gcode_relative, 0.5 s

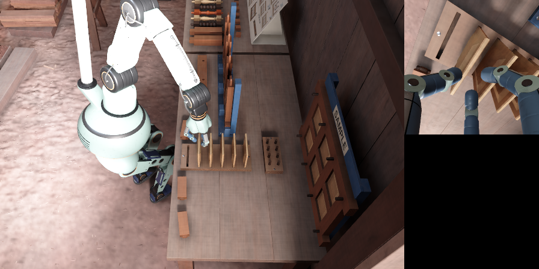R 58 -422 142, 4 -3 -100, 77 -64 5, 27, tips 0 -22 146, 19 11 147, -18 10 147. Base. Camera -452 -1055 1289, 37 45 -81, 77 -63 0

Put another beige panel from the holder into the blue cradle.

G91 G1 X-0.7 Y-1.2 Z-14.8 A0.3 B0.4 C-0.5 S27.0
